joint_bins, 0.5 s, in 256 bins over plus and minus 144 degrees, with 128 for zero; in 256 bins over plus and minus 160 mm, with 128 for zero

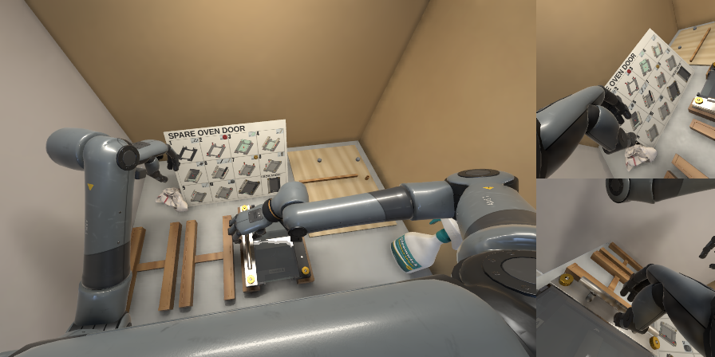R joints 42 54 -85 124 57 -27 -15, 343 25 83, 0 17 -98, -3 98 17, 32, tips 17 22 123, 26 71 124, 6 71 124, -15 71 121. L joints 6 16 -3 130 27 -96 -4, 501 219 248, 0 0 -100, -90 43 0, 25, tips 17 -26 123, 25 -68 124, 6 -68 124, -13 -41 67. Torso joints 794. Base. Camera 121 -10 708, 57 -8 -82, -14 -99 0

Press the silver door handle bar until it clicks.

130 129 128 129 132 128 126 81 128 130 128 128 126 128 128 126 128 128 127 128 128 128 128 128 128 128 128 69 128 128 128 128 128 128 128 128 128 128 128 128 128 128 128 128
